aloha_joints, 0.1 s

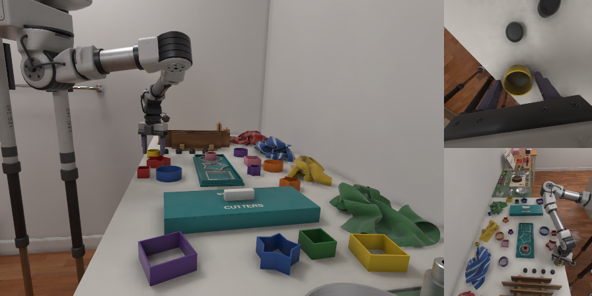R joints -4 101 -108 131 -93 70 44, 383 324 25, 0 0 -100, 100 0 0, 67. Torso joints 636. Base. Camera 885 -621 272, -21 95 -21, 97 23 4
[-0.073, 1.767, -1.878, 2.291, -1.621, 1.213, 0.770, 0.61, 0.636, 0.000, 0.000, 0.000]

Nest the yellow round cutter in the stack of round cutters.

[-0.073, 1.767, -1.878, 2.290, -1.621, 1.214, 0.770, 0.47, 0.636, 0.000, 0.000, 0.000]
